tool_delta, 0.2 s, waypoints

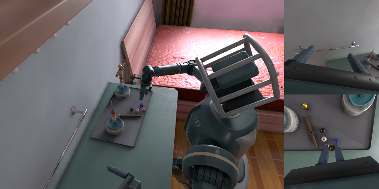R -8 884 941, -21 98 1, 7 0 100, 19. L -134 612 263, -86 14 49, 51 16 85, 110. Base. Camera 1769, 0 68 74, 100 0 0

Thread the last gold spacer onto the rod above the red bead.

R532466472503500486481 B500500500
